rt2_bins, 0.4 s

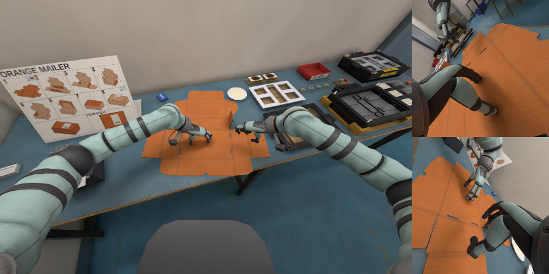R 487 -160 68, 8 13 -99, 49 86 15, 31, tips 13 9 91, 13 70 91, 5 37 63. L 499 28 14, 1 -1 -100, -18 98 -1, 66, tips 13 1 105, 18 -78 106, 4 -79 105. Base. Head 0 46. Camera 157 -1 553, 56 0 -83, 0 -100 0

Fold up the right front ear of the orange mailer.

0 77 119 97 126 127 127 156 128 128 128 128 128 128 128 128 128 128 128 128 128 128 128 46 128 128 128 128 128 128 128 128 128 128 128 128 128 128
